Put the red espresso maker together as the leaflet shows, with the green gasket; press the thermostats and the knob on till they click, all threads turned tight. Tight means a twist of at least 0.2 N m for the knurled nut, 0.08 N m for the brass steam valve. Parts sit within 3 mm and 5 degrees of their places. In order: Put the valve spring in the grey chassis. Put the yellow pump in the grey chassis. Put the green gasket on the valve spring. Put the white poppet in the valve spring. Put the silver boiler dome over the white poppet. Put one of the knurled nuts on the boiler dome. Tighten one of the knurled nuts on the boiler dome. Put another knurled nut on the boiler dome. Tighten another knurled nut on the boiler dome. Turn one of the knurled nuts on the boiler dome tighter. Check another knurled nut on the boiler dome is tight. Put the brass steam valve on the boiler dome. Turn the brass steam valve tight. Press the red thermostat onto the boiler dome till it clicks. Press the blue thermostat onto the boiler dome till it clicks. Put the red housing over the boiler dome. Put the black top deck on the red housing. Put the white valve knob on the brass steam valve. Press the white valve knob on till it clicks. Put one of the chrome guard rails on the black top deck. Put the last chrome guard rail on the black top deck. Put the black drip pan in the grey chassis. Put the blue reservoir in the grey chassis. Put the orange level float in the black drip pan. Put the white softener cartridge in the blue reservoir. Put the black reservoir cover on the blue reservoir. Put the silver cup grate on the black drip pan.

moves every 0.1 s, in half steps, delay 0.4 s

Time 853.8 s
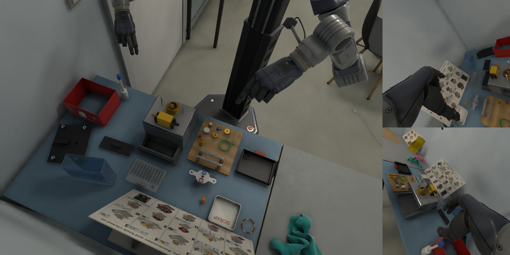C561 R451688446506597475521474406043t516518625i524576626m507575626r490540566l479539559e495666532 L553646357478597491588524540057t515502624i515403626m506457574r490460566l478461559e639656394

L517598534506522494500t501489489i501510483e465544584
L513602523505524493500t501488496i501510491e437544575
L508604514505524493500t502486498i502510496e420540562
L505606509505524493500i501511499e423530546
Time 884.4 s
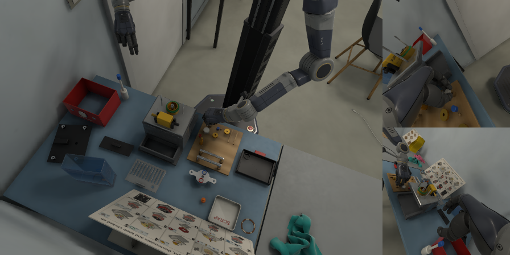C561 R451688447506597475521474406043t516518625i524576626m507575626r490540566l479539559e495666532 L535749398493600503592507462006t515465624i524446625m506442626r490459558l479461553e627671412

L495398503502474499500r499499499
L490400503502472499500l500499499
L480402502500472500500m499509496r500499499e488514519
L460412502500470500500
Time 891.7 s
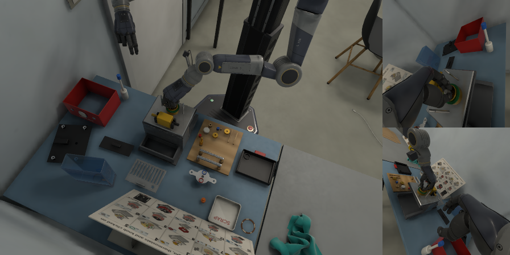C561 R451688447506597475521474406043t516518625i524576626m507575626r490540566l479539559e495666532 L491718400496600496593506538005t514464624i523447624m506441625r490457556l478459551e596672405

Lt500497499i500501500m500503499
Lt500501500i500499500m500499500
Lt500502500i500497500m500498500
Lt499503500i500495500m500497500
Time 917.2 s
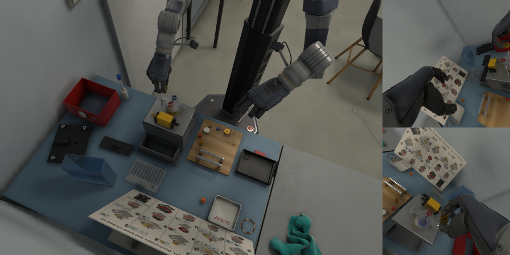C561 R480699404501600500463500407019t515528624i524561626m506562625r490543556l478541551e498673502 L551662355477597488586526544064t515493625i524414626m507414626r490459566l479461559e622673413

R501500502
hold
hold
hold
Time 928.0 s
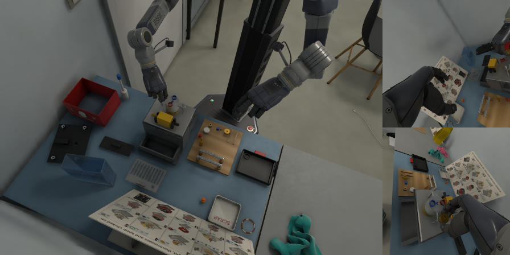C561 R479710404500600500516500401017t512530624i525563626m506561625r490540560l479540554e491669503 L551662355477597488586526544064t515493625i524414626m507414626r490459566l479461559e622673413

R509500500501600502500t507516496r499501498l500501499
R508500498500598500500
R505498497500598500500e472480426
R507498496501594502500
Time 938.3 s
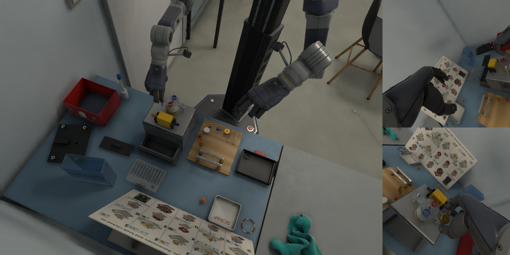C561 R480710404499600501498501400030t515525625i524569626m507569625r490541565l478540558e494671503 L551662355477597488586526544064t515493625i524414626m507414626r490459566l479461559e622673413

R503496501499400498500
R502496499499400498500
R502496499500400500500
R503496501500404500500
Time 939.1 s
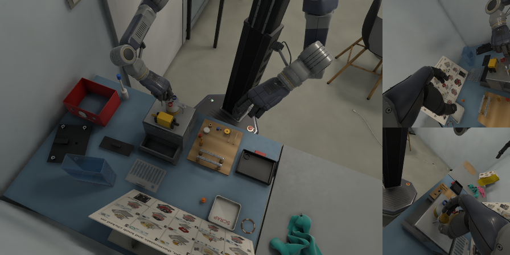C561 R479710404500600500600500503029t515525625i524569626m507569625r490540566l479539560e476645469 L551662355477597488586526544064t515493625i524414626m507414626r490459566l479461559e622673413

hold
hold
Rt500506500i500494500m500495500
R502500503
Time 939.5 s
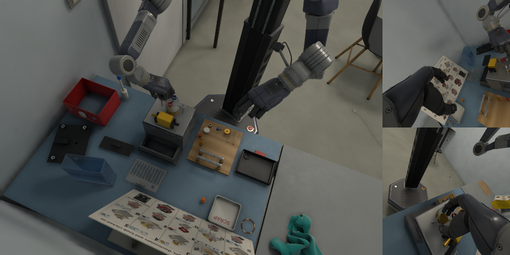C561 R480710403501600500599499513029t515525625i524569626m507569625r490540566l479539560e477643466 L551662355477596488586526544064t515493625i524414626m507414626r490459566l479461559e622673413

Rt500506500i500493500m500495500
R500498504500502500500t500500499m500495500
R502498503500508500500i500499499m500495500e492498507
R502500503498520501500t501503499i499496499m500499500
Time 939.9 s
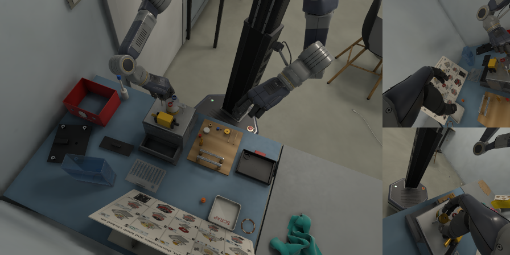C561 R479710403501600500599499512023t515528625i524565626m507565625r490540566l479539560e477643466 L551662355477597488586526544064t515493625i524414626m507414626r490459566l479461559e622673413

R499500503501552502500t501510498i499495499m500499499l500500499
R498500505500584500500t502515497i499492498m499497498r500500497l500500497
R498498505500596500500t502516496m499495497l501500497
R500498504500598500500t503516496i498491497m499494497r500500497e522560596
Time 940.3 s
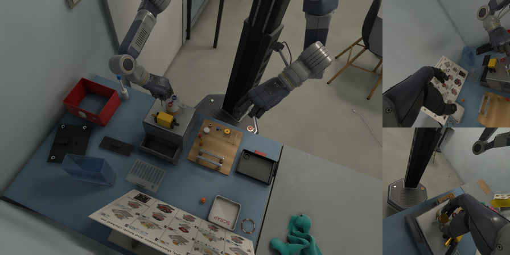C561 R480710404500600500600500508021t514527624i524564626m507561626r490540566l479539560e475644469 L551662355477597488586526544064t515493625i524414626m507414626r490459566l479461559e622673413

R502500503500600500500m500493497r500500497l501501497
R504500502500600500500t504515496i498490497r500500497
R504500502500600500500r500500497
R504500502500600500500r500500497l500500498
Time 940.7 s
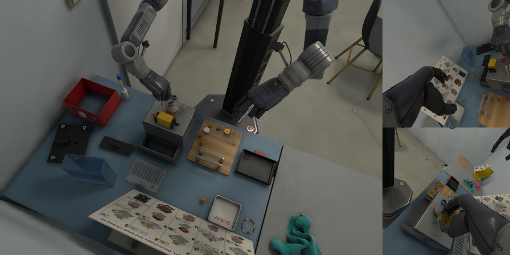C561 R479710404500600501580500440018t513530624i525563626m506562625r490540563l479539557e476657490 L551662355477597488586526544064t515493625i524414626m507414626r490459566l479461559e622673413

R505500502501598502500
R505500502501598502500
R505500502501600502500t505515496r500501498l500501498
R505500502501600502500
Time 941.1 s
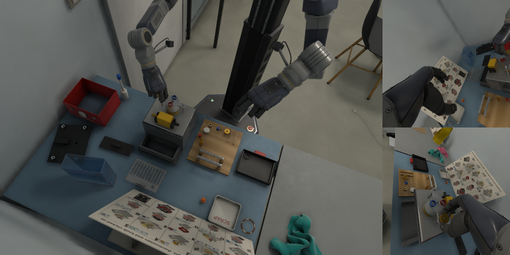C561 R479710404501600500525500403018t513530624i525563626m506562625r490540560l479540554e491669503 L551662355477597488586526544064t515493625i524414626m507414626r490459566l479461559e622673413

R504500500501598502500e505498460
R506500499501598502500r499501499l500501499
R504498500501600502500
R505498497501594502500
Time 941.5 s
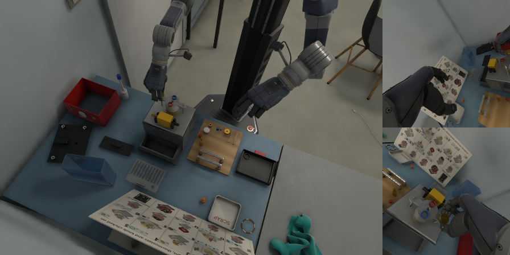C561 R479710404501600500442501418018t513530624i525562626m506562625r491540557l479541552e504675502 L551662355477597488586526544064t515493625i524414626m507414626r490459566l479461559e622673413

R505498497501558502500r500502499
hold
R503496498503502501500t507516496
hold
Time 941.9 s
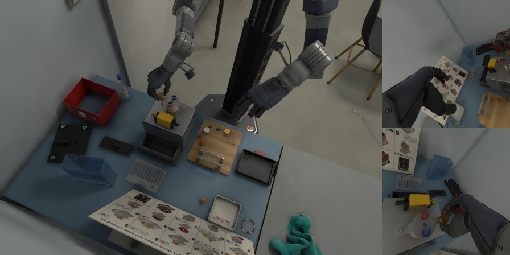C561 R479710404501600499404501471018t513530624i525562626m506562625r490541556l478542551e502672488 L551662355477597488586526544064t515493625i524414626m507414626r490459566l479461559e622673413

R503498498
R501498502500500500500
hold
R502498499
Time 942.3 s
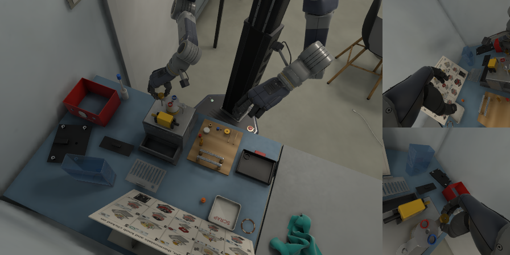C561 R479710404500600499401500488018t514530624i524562626m506562625r490543556l478542551e501671486 L551662355477597488586526544064t515493625i524414626m507414626r490459566l479461559e622673413

hold
Rt504514497i498492498m500495498
R503498498t502506499i499497499m500498499
R504498495t500499500i500501500m500501500
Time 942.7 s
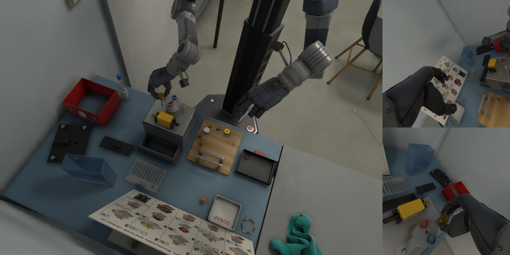C561 R479710404501600499401500489018t515529625i525562626m506562625r490543556l478542551e501671486 L551662355477597488586526544064t515493625i524414626m507414626r490459566l479461559e622673413

R504500495503498501500t500498500i500502500m500502500
Rt501497500i500503500m500503500
R503500501501492502500t501496500i500504500m500503500
R504498502500484500500i500505500m500504500r500500503l500499503
R502500503500454500500m500504500r500499503
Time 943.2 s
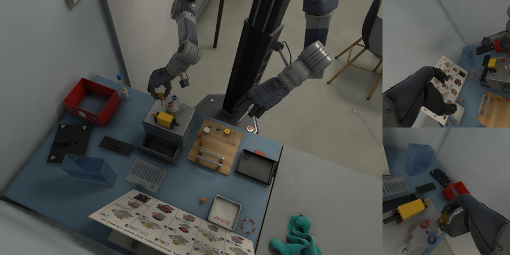C561 R480710404500600500401500488022t514527625i524564626m506565625r490543556l478542551e501671485 L551662355477597488586526544064t515493625i524414626m507414626r490459566l479461559e622673413

R498502505500420500500t500500499r500498507l501498506
R499500507500406500500m500501500r500499504l500499503
R500498504500404500500i499499500m500499500r500500504e509510557
R499498503500404500500i499499499r500500502l500500502
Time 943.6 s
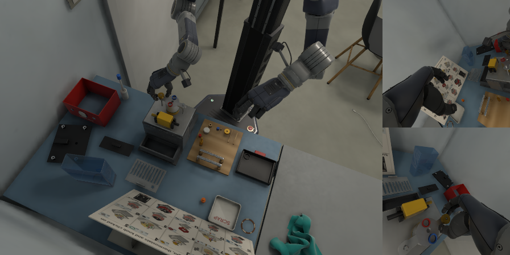C561 R480710403500600500404500471030t515524625i524569626m506569625r490542558l478541553e502672490 L551663355477597488586526544064t515493625i524414626m507414626r490459566l479461559e622673413

R499500503498404501500r500500502
R499500503497404499500r500500502
R499500503499402498500r500500502l500500502
R499498503500400500500
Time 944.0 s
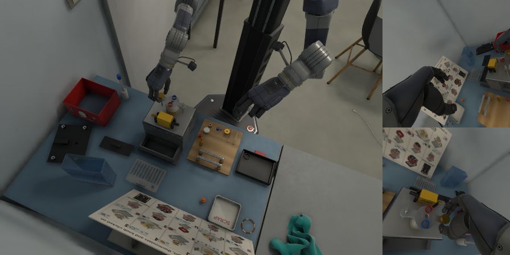C561 R480710404500600501456501410029t515525624i523568625m506569625r490541563l478540557e504675502 L551662355477596488586526544064t515493625i524414626m507414626r490459566l479461559e622673413

R498498504500400500500r500499501
R499498503501400497500l501500501
R501498502501398497500
R502496499499398498500
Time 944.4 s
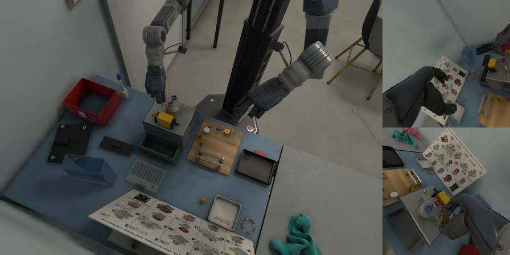C561 R480710404499600500521500402029t515525624i523568625m506569625r490541565l478539559e491670503 L551662355477597488586526544064t515493625i524414626m507414626r490459566l479461559e622673413

R502496499499400498500e461430403
R503496501500400500500
R501496502500400500500
R503496501500428500500
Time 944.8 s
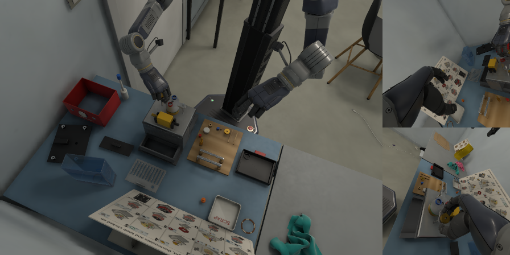C561 R479710404500600500583500445029t515525624i523568625m506569625r490540566l479539560e477657489 L551662355477597488586526544064t515493625i524414626m507414626r490459566l479461559e622673413

R503496501500470500500
R500498504500492500500
hold
Rm500499500
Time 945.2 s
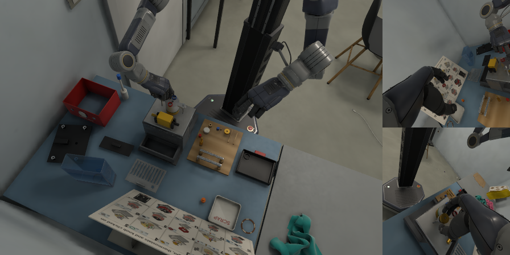C561 R480710403500600500600500510029t515525624i523568625m506569625r490540566l479539560e476644468 L551662355477597488586526544064t515493625i524414626m507414626r490459566l479461559e622673413

Rt500504501i500496501m500495500
R501500502m500495500
Rt500504500i500495500m500495500
Rt500506500i500493500m500495500
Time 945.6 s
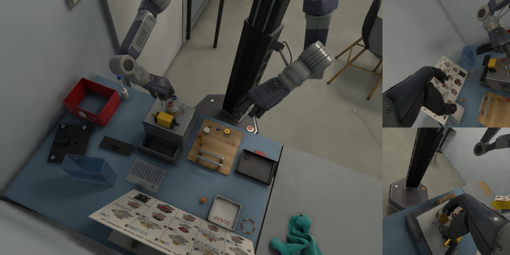C561 R479710404501600500599500513029t515525624i523568625m506568625r490540566l479539560e476643466 L551662355477597488586526544064t515493625i524414626m507414626r490459566l479461559e622673413

Rt500501500i500498500m500495500
Rm500494500
R500500504t501506498i499495498m500498499
Rt501513497i499492498m500497498r500500498l500500498
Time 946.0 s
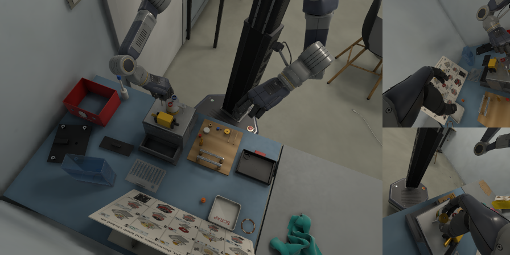C561 R479710403500600500599500513020t515528625i524564627m506562626r490540566l479539560e476643466 L551662355477597488586526544064t515493625i524414626m507414626r490459566l479461559e622673413

Rt501514496i499492498m500496497r500500497
Rl501500497
Rr500500497
Rr500500497l501500498
R502498503500506500500r500500497l500500498
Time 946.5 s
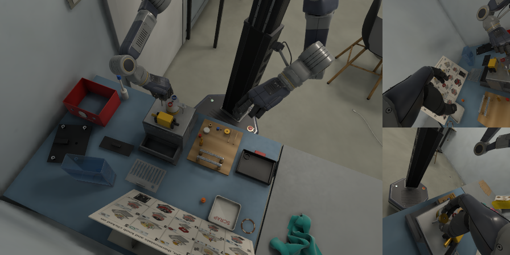C561 R479710403500600500599500513019t515529625i524564626m506561625r490540564l479539558e476643466 L551662355477597488586526544064t515493625i524414626m507414626r490459566l479461559e622673413

R502498503500512500500i499491498m500495498r500500497l500500498
R500500504500538500500t502513497r500500497l500500498
R500500504500574500500l500500498e486544581
R501500506500594500500t504514496i498492497m499494498r500501498l500501498
R501500506500598500500t505516496i498491497l500501498
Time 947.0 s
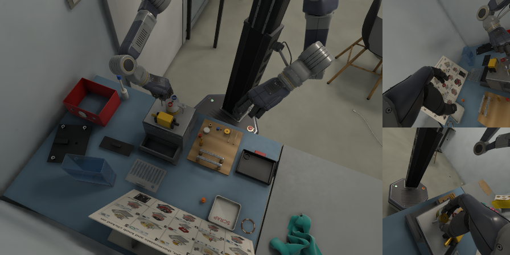C561 R479710403500600500600500509018t514529624i524563626m506561625r491540560l479540555e476644468 L551662355477597488586526544064t515493625i524414626m507414626r490459566l479461559e622673413

R501500506500600500500
R503500505500602500500m500494497r499501499l500501499e545558583
R505500504500600500500t506515496l500501499
R506500503500600500500
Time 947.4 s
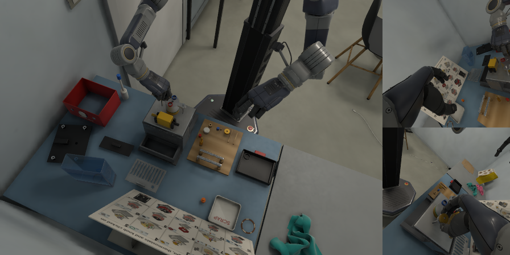C561 R479710404500600500585500447017t512530624i524563626m506561625r491541558l479540552e476656488 L551662355477597488586526544064t515493625i524414626m507414626r490459566l479461559e622673413

R506500503500600500500t507515496i498490497r500501499
R506500503500600500500
R507500501500600500500
R509500500501600502500
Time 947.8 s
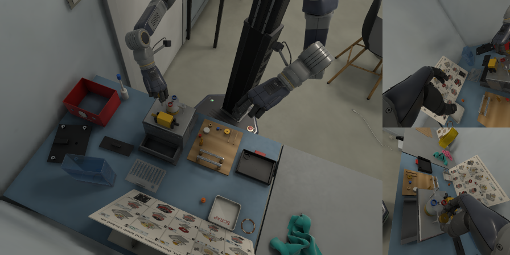C561 R479710404500600501523500403017t512530624i524563626m506561625r490541557l478541551e488668503 L551662355477597488586526544064t515493625i524414626m507414626r490459566l479461559e622673413

R509500500501600502500
R508500498501600502500
R508500498501600502500e478484432
R507498496501600502500e474474418
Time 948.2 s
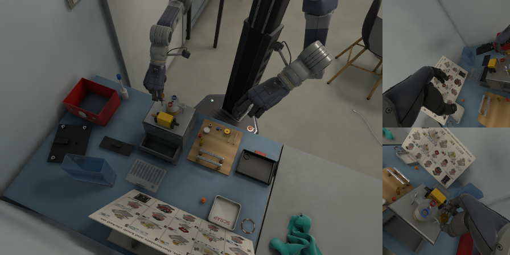C561 R479710404501600500458501409017t513530625i524563626m506561625r490542556l478542551e503675503 L551662355477597488586526544064t515493625i524414626m507414626r490459566l479461559e622673413

R507498496499572503500e484478431
R506498494499532503500t507516495m500494498r500501499e495488466
hold
hold
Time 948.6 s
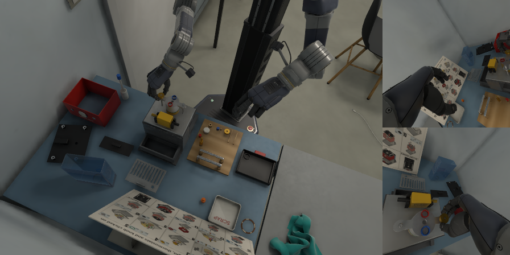C561 R479710404501600500407501464017t513530625i524563626m506561625r490542556l478542551e501672489 L551662355477597488586526544064t515493625i524414626m507414626r490459566l479461559e622673413

R501500502500500500500
hold
hold
hold
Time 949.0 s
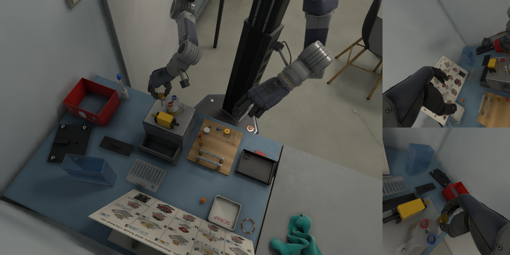C561 R479710404500600500401500488017t513530624i524563626m506561625r490543556l478542551e501671486 L551662355477597488586526544064t515493625i524414626m507414626r490459566l479461559e622673413

hold
R501500502500500500500
hold
hold
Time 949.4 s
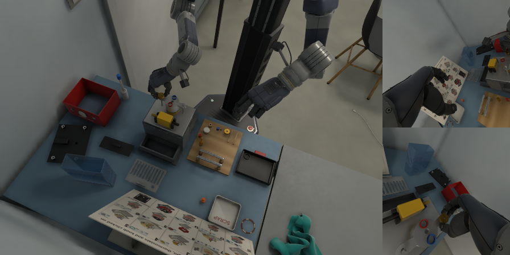C561 R479710405500600500401500488017t514530624i524563626m506560625r490543556l478542551e501671486 L551662355477597488586526544064t515493625i524414626m507414626r490459566l479461559e622673413

hold
R501500502
hold
hold
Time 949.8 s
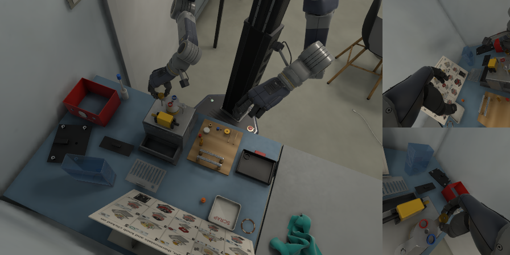C561 R479710405500600500401500489017t515529624i524563626m506560625r490543556l478542551e501671486 L551662355477597488586526544064t515493625i524414626m507414626r490459566l479461559e622673413

hold
R502498496t504512497i499492498m500497499
R505498493500498500500t501504499i500497499m500499499
Rt500499500i500501500m500501500
R504498495499498498500t501498500i500502500m500501500
R504498495499492498500t501497500i499503500m500502500
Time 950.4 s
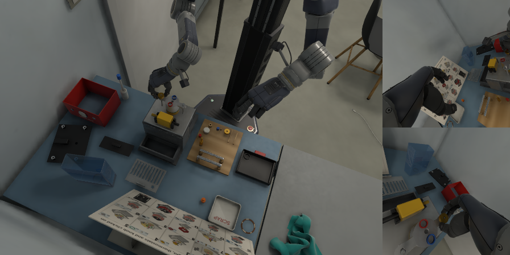C561 R479710405500600500401500488018t515529625i524563626m506560625r490543556l478542551e501671486 L551662355477597488586526544064t515493625i524414626m507414626r490459566l479461559e622673413

R503500498500480500500t501496500i500504500m500503500
R504500502500448500500t500496500i500505499m500506499r500498504l500500503
R502500503500416500500t500499500i500503499m501506499r500499503l500499503
R501498506500402500500i500501499r500498507l501498506
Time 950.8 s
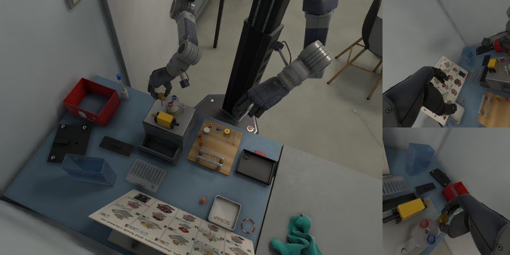C561 R479710404501600500401500485023t515527625i524566626m506564626r490543556l478542551e501671486 L551662355477597488586526544064t515493625i524414626m507414626r490459566l479461559e622673413

R498498505498400501500m501501500r500499504l500499504e508508558
R498498504497402499500i500499500m500499500l500500503
R497500502499404498500r500500502l500500502
R498500501500404500500r500500502
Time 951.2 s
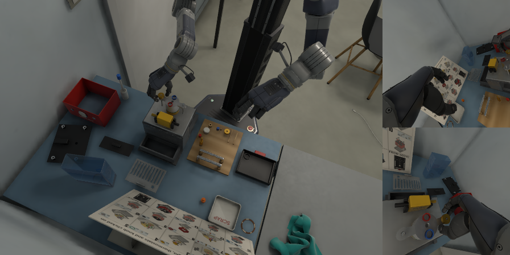C561 R480710404501600501418501443031t515524625i524570625m506570625r490541559l478541554e504674498 L551662355477597488586526544064t515493625i524414626m507414626r490459566l479461559e622673413

R499500503497402499500
R498498504499400498500r500500502l500500501
R498498504499400498500r500500502
R502498503501398497500
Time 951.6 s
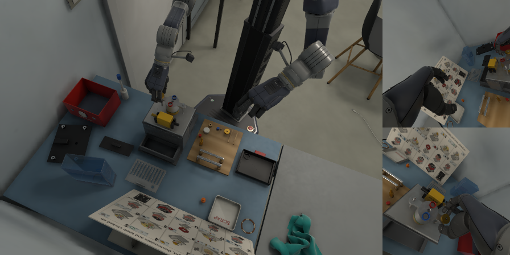C561 R480710404500600501479501402030t515525625i524569625m506569625r490540563l478540558e497672504 L551662355477597488586526544064t515493625i524414626m507414626r490459566l479461559e622673413

R501498502502400499500l501499501
R502498499499400498500
R502498499499400498500
R501496502500400500500
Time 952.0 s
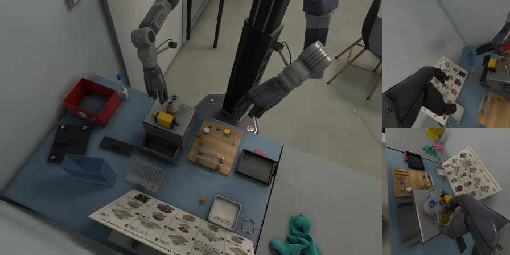C561 R479710404500600500553500415030t515525625i524569625m506569625r490540566l478540559e480662497 L551662355477597488586526544064t515493625i524414626m507414626r490459566l479461559e622673413

R501496502500404500500
R503496501499438498500
hold
hold
